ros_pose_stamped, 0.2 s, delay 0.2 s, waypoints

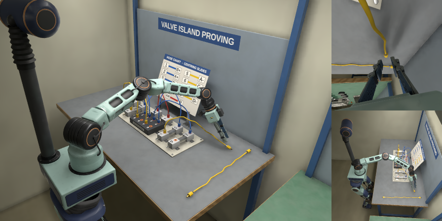R 767 -137 77, 25 -45 -86, 87 49 0, 30. Base. Camera -270 -838 899, 57 67 -48, 77 -64 2
pose: {position: {x: 0.7668, y: -0.1374, z: 0.0766}, orientation: {x: 0.488, y: 0.830, z: -0.134, w: 0.232}}
gripper: {position: 0.0298}
base: {forward: 0.0000, left: 0.0000, turn_left: 0.000}

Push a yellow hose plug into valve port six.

pose: {position: {x: 0.7668, y: -0.1374, z: 0.0726}, orientation: {x: 0.489, y: 0.830, z: -0.134, w: 0.232}}
base: {forward: 0.0000, left: -0.0003, turn_left: 0.000}
